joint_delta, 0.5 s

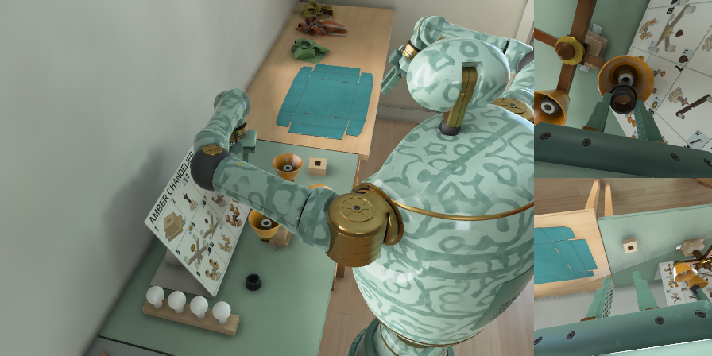R joints 97 80 -81 108 125 -85 9, 478 -367 326, 35 33 -88, -68 73 0, 31. L joints 97 23 -97 71 124 -101 37, 569 139 218, 0 0 -100, 68 74 0, 36. Torso joints 357. Base. Camera -279 684 1047, 60 -46 -66, -63 -78 -3

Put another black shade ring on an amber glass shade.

L493518497526488511504464 B500500500
